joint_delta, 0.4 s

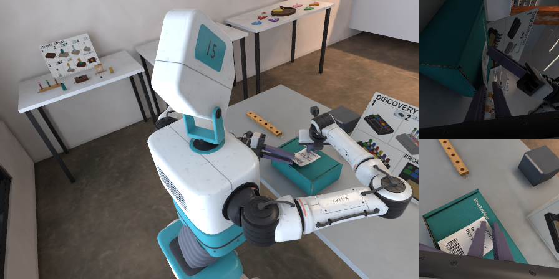R joints 89 30 -87 100 -104 65 27, 539 -8 100, 35 36 -86, 72 -69 0, 16. L joints 82 55 -120 131 -52 -28 44, 428 5 109, 54 -82 -17, 28 -2 96, 16. Torso joints 342. Base. Camera -204 -530 875, 37 70 -61, 82 -56 -14

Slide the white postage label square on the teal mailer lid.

R498499499497501499498501 L545503455559643503455500 B500500500
